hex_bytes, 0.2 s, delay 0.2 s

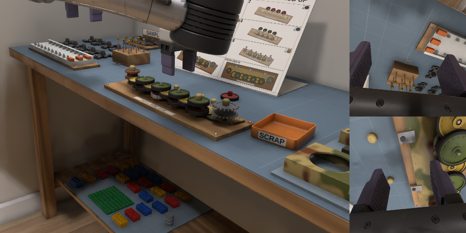R 20 239 947, 1 100 1, -76 1 -65, 58. L -261 143 1144, 0 100 0, -79 0 61, 94. Base. Camera 323, 2 37 93, 100 -4 0

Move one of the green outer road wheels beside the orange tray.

975932865800800800598800800800800800800000800800800
